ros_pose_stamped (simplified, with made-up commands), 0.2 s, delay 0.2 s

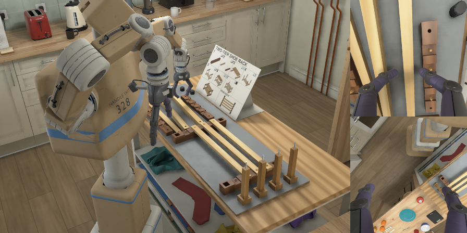R 284 -199 526, 0 0 -100, 0 100 0, 126, tips 0 -74 146, 0 74 147. L 62 739 98, 0 0 -100, 75 66 0, 40, tips 0 28 146, 0 -28 147. Base. Camera 629 -1106 1161, -27 80 -53, 96 29 -5
right_pose: {position: {x: 0.2835, y: -0.1994, z: 0.5262}, orientation: {x: -0.001, y: -1.000, z: 0.000, w: 0.001}}
right_gripper: {position: 0.1261}
right_thumb: {thumb_x: 0.0000, thumb_y: -0.0744, thumb_z: 0.1461}
right_index: {index_x: 0.0000, index_y: 0.0737, index_z: 0.1467}
left_pose: {position: {x: 0.0625, y: 0.7388, z: 0.0979}, orientation: {x: -0.415, y: -0.910, z: 0.001, w: 0.001}}
left_gripper: {position: 0.0400}
left_thumb: {thumb_x: 0.0000, thumb_y: 0.0283, thumb_z: 0.1463}
left_index: {index_x: 0.0000, index_y: -0.0282, index_z: 0.1468}
base: {forward: 0.0000, left: 0.0000, turn_left: 0.000}

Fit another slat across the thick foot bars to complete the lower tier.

right_pose: {position: {x: 0.2836, y: -0.1995, z: 0.5261}, orientation: {x: -0.001, y: -1.000, z: 0.000, w: 0.000}}
right_index: {index_x: 0.0000, index_y: 0.0736, index_z: 0.1468}
left_pose: {position: {x: 0.0629, y: 0.7384, z: 0.0504}, orientation: {x: -0.415, y: -0.910, z: 0.002, w: 0.001}}
left_gripper: {position: 0.0373}
left_thumb: {thumb_x: 0.0000, thumb_y: 0.0274, thumb_z: 0.1463}
left_index: {index_x: 0.0000, index_y: -0.0271, index_z: 0.1468}
